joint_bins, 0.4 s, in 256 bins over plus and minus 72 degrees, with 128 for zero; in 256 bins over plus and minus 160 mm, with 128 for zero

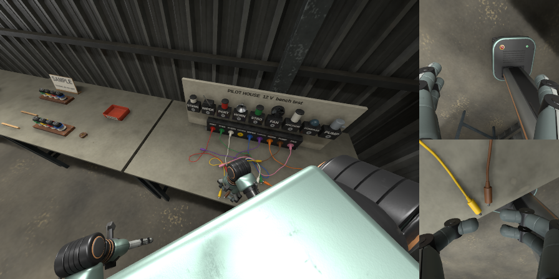R joints -26 -2 123 6 -99 161, 262 -199 69, -5 14 -99, -95 -33 0, 26, tips 0 -22 130, 12 21 130, -12 21 130. L joints -33 7 139 7 -105 91, 231 248 132, 0 -1 -100, -9 -100 1, 126, tips 0 75 145, 12 -74 147, -12 -74 147. Torso joints 906. Base. Head -26 53. Camera 117 -32 799, 54 -26 -80, -44 -90 0

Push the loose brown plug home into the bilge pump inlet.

131 135 112 134 142 130 53 128 128 128 128 128 128 128 128 128 128 128 128 128 128 128 255 128 128 128 128 128 128 128 128 128 128 128 128 128 128 128
